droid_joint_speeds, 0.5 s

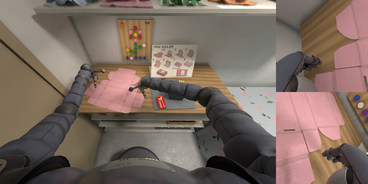R joints 64 20 -87 83 37 -66 49, 587 -36 845, -4 -19 -98, 93 35 -11, 96, tips 15 -12 123, 21 106 124, 4 106 125, -13 107 122, -28 104 102. L joints 46 20 -17 52 11 -67 12, 694 376 846, -15 13 -98, -97 -23 12, 96, tips 15 12 123, 21 -106 124, 4 -106 125, -12 -107 122, -28 -104 102. Torso joints 745. Base. Head 0 53. Camera 126 0 1448, 61 0 -80, 0 -100 0

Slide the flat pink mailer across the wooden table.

[-0.01, -0.01, 0.00, -0.03, -0.01, 0.02, -0.01, 0.00, 0.000, 0.000, 0.000, 0.000, 0.000, 0.000, 0.000, 0.000, 0.000, 0.000, 0.000, 0.000, 0.000, 0.000, 0.000, 0.00, -0.01, 0.00, -0.04, -0.01, 0.03, 0.00, 0.00, 0.000, 0.000, 0.000, 0.000, 0.000, 0.000, 0.000, 0.000, 0.000, 0.000, 0.000, 0.000, 0.000, 0.000, 0.000, 0.000, 0.000, 0.000, 0.000, 0.00, 0.00]
